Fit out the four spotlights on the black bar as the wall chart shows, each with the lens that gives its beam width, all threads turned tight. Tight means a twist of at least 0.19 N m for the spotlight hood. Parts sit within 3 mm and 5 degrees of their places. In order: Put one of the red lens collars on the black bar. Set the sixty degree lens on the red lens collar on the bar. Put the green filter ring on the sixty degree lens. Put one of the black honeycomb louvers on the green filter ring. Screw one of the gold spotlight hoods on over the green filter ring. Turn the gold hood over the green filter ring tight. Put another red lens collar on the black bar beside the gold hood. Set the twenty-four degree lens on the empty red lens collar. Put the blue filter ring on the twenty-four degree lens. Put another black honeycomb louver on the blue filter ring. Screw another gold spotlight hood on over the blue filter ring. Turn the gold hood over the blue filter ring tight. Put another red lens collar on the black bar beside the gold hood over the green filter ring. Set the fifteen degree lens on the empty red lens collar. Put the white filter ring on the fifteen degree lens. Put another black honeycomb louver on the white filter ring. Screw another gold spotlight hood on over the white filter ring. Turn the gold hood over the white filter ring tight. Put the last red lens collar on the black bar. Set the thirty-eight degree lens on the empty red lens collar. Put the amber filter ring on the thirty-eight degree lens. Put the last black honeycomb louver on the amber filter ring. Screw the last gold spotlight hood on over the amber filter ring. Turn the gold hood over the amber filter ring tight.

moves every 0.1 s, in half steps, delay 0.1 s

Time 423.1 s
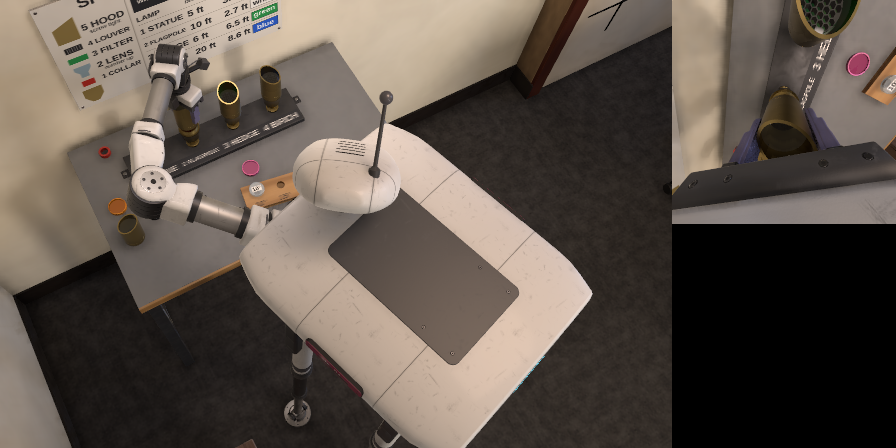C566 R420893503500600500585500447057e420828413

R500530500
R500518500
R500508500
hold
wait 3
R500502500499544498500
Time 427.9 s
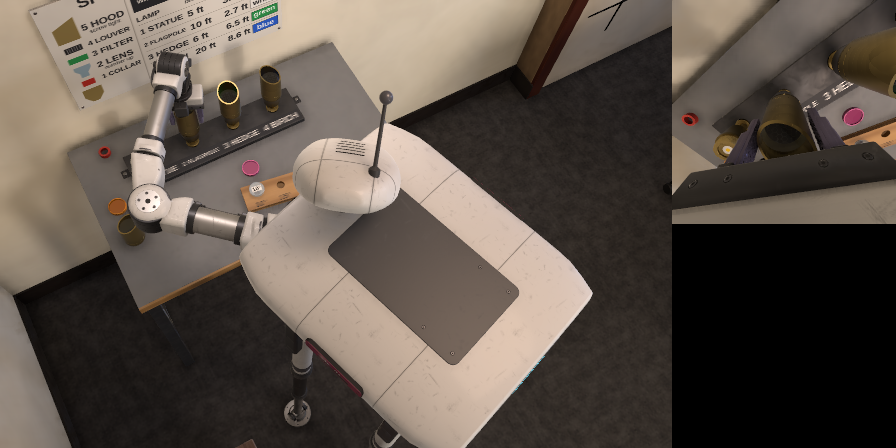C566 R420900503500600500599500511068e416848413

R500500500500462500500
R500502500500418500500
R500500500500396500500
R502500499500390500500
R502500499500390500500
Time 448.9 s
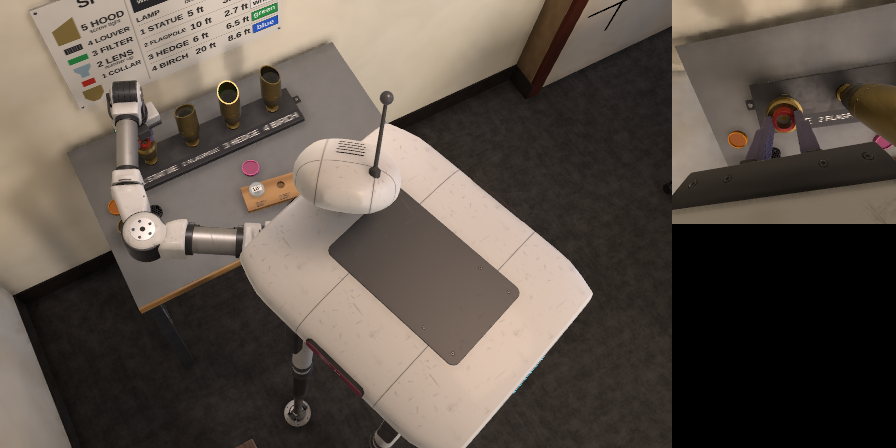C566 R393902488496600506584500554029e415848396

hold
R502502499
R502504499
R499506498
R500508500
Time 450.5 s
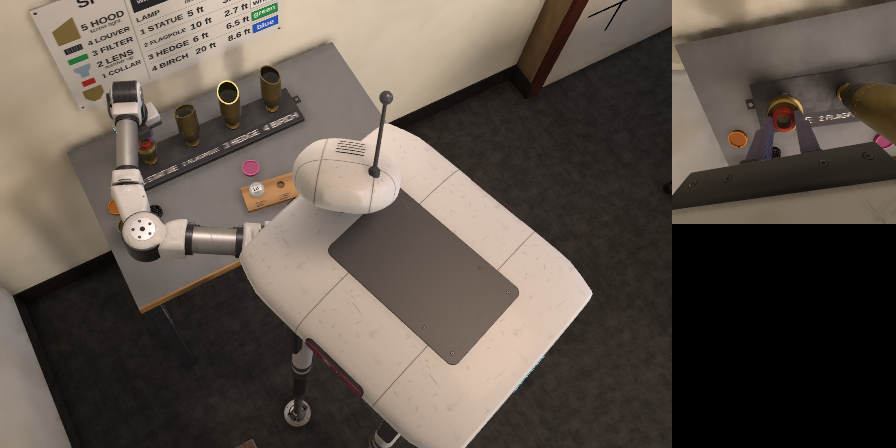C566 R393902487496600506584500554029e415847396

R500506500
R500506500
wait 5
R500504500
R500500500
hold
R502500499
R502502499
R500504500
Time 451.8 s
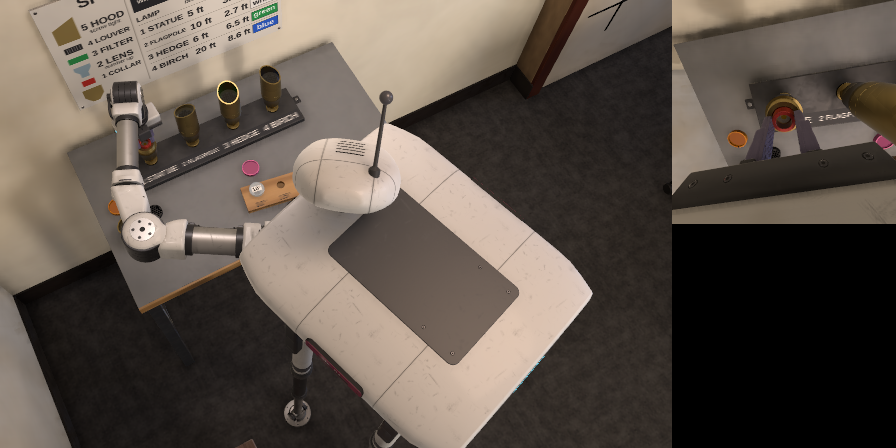C566 R393903487496600506584500554029e415848396

R500506500
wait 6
R500504500
R500500500
hold
R501500497
R501502497
hold
R502506499
hold
hold
hold
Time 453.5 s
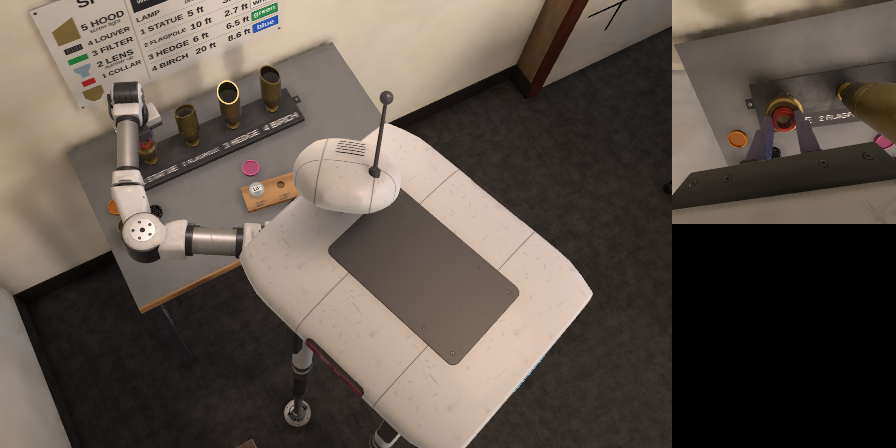C566 R393903487496600506584500554029e415848396

hold
hold
hold
R500500500500500500500
hold
hold
hold
R500500500500500500514
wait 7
R500490500499500498512
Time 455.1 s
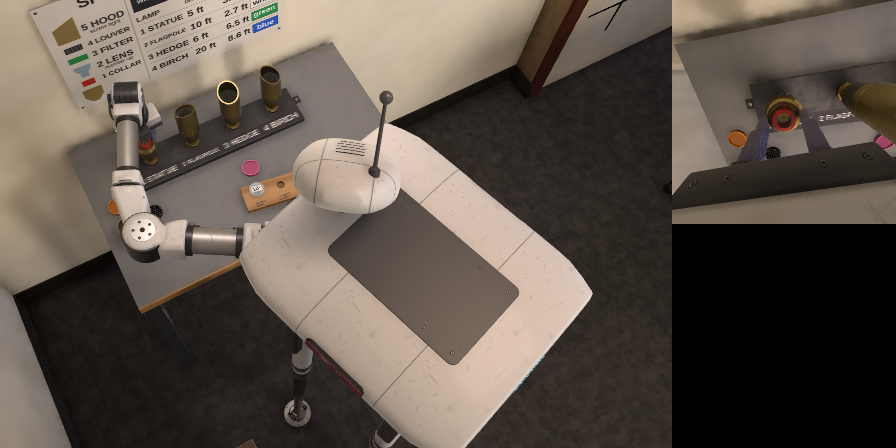C566 R393903487496600506584500554043e415847396

R502474499
R502444499
R500416500
R502392499
R513386499
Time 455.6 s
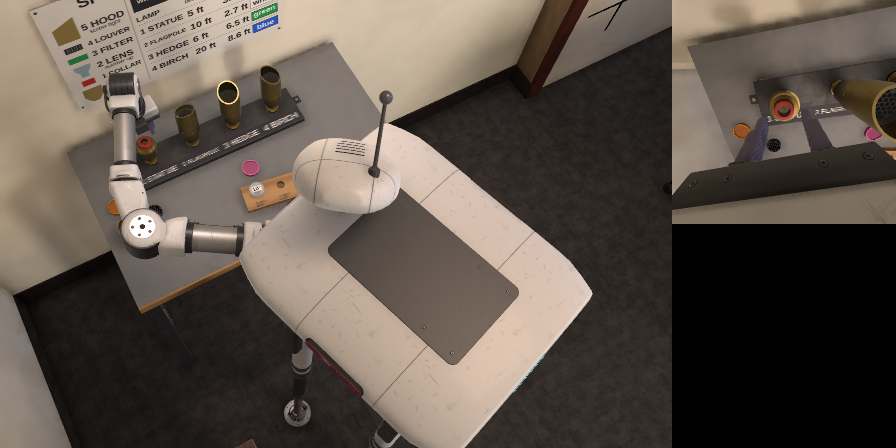C566 R393894487496600506584500554047e416842396

R549410497
R585448495
R609494496497500499500
R619530494
R621546494
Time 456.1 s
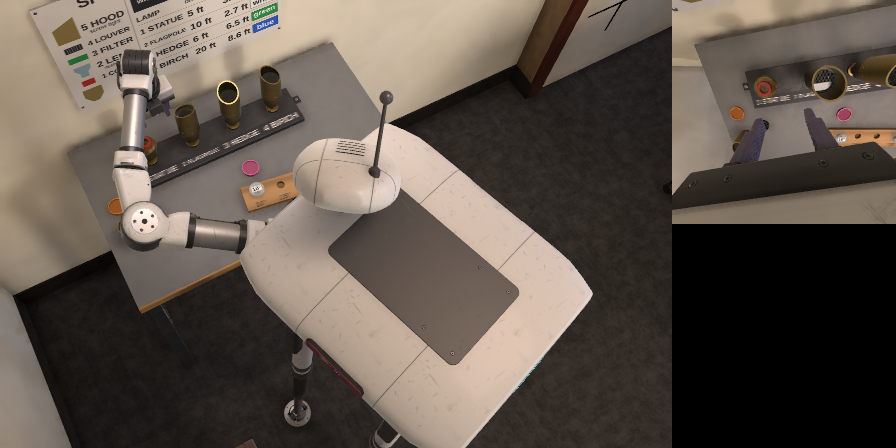C566 R409873487496600505584500554055e418831395

R621548494498502496500
R623548495
R623548495
R621546494497500499500
R621546494497500497500
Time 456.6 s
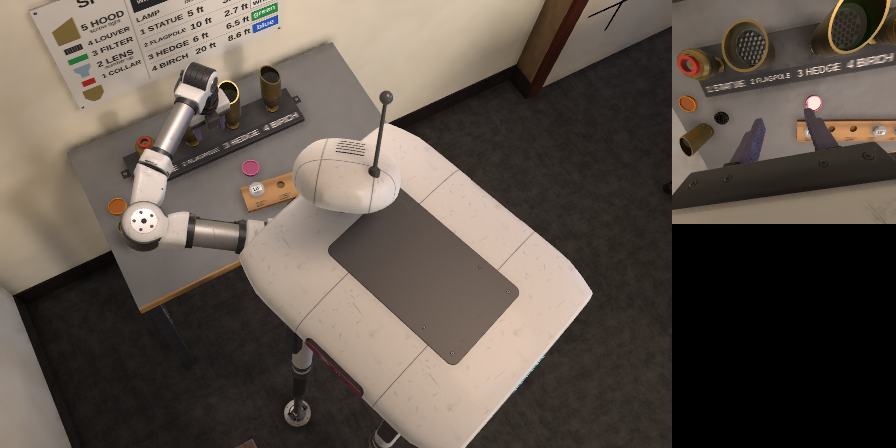C566 R442885485497600504584500554055e417834397

R621546495
R621546495498502496500
R621544495
R621546494497502499500
R619546494
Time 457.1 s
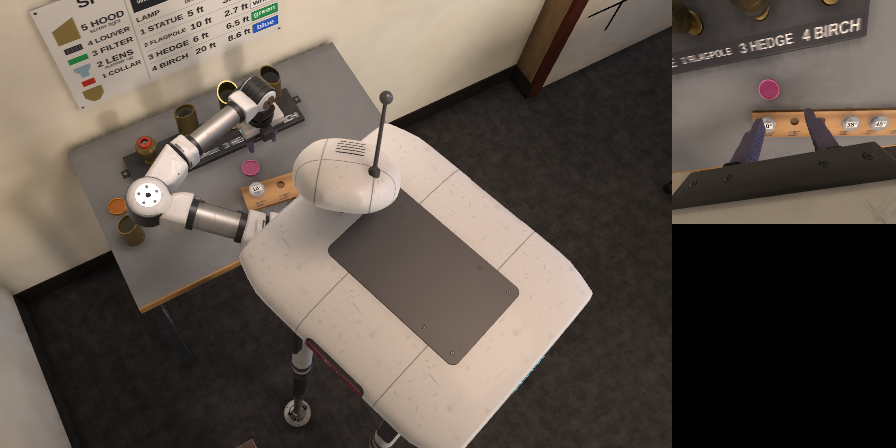C566 R474897484499600503585500553055e418835413

R619544494
R614542494498500496500
R604540496
R585538495497502499500
R566534497
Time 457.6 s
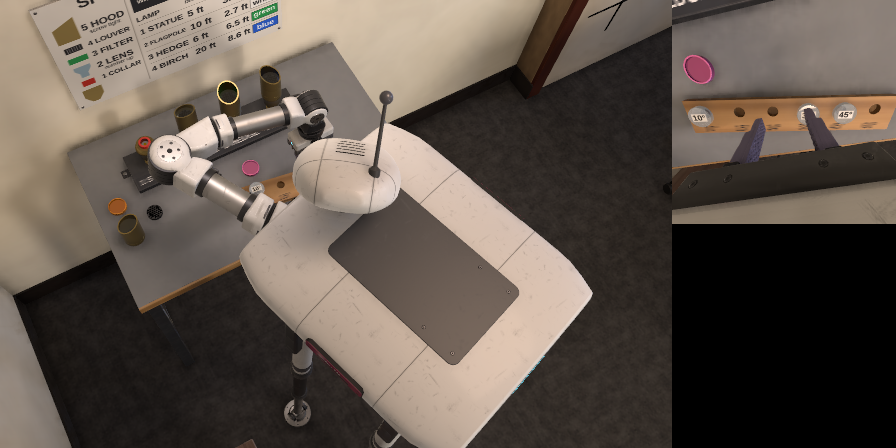C566 R505909483500600501585500553055e427838441

R539528499
R517522499
R504512500
R500504500
hold
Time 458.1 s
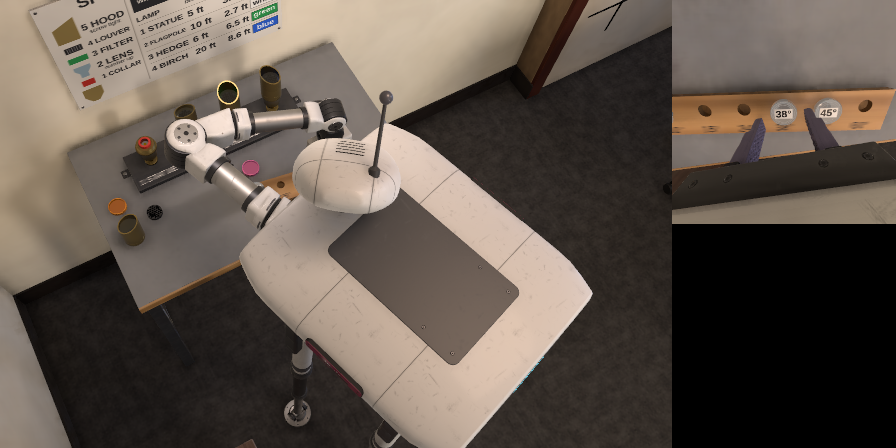C566 R515916483499600500585500552055e433841451

hold
hold
R500508500
R500518500
R501528497
R499530498
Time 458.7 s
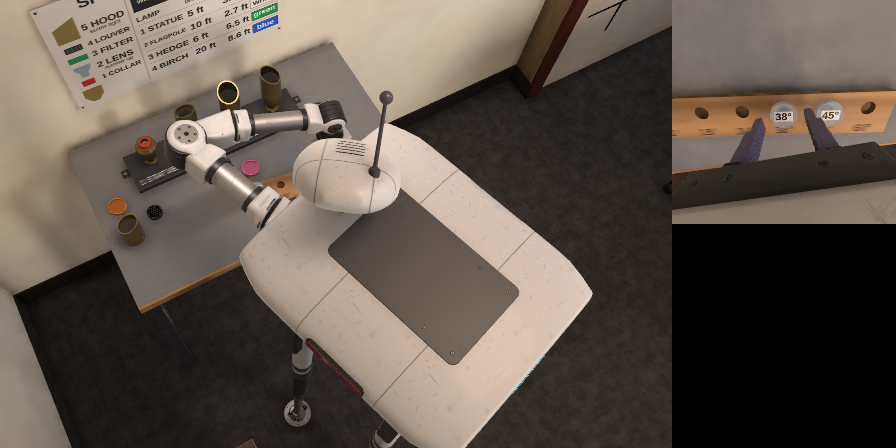C566 R515919483500600500585500552055e433842451

R500522500
R500512500500500500479
R500506500
hold
hold
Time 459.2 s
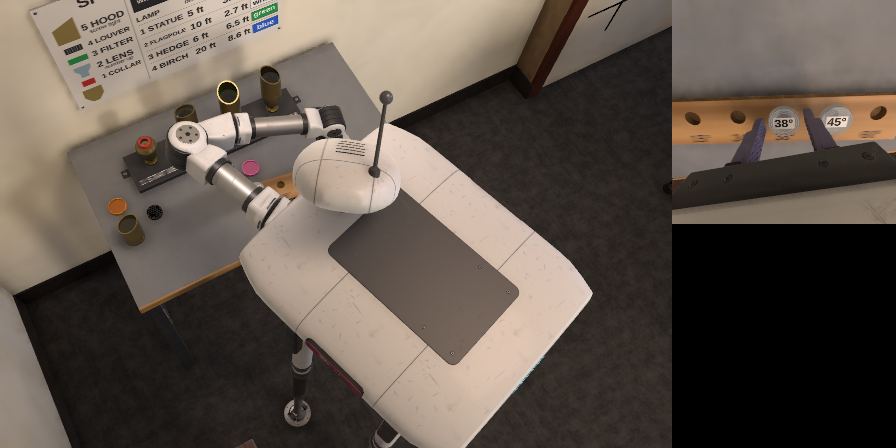C566 R515923483500600500585500552046e433845452

hold
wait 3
R500488500
R498470501
R483446501
R461430501
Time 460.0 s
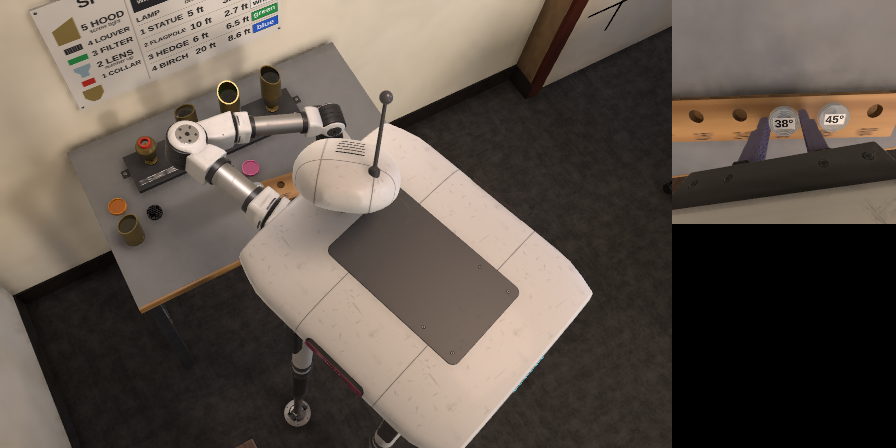C566 R515921483500600500585500552041e433843451

R427430502
R400438504499500498500
R384448507
R381454506
R381456506
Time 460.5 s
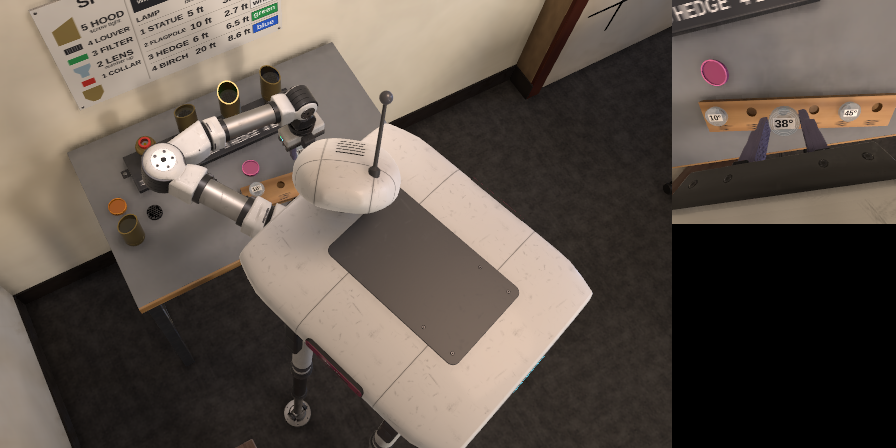C566 R494903483501600500585499552041e422835429

R382456508
R380454508
R381454506
R381456506
R381456506
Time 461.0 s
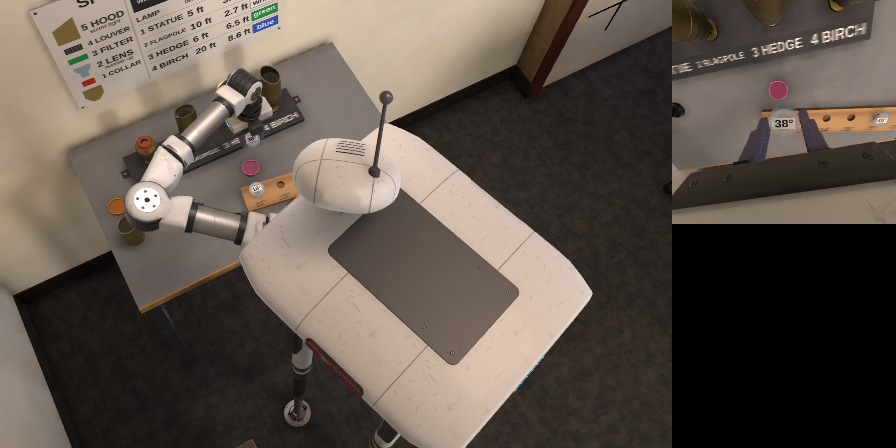C566 R462890485501600500585499552041e417833406

R381456506
R380456508
R380456508
R381456506
R381454506
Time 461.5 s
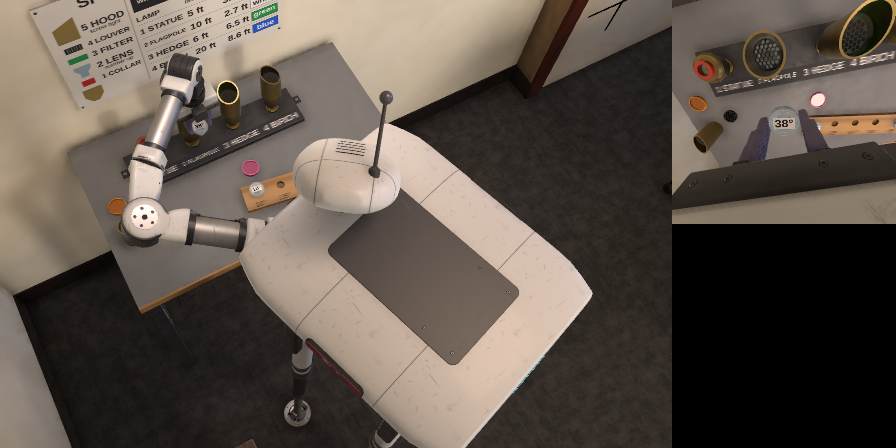C566 R433879486501600500585499552041e417832398

R380458508501498502500
R380478508
R388504507
R422550506
R463588504
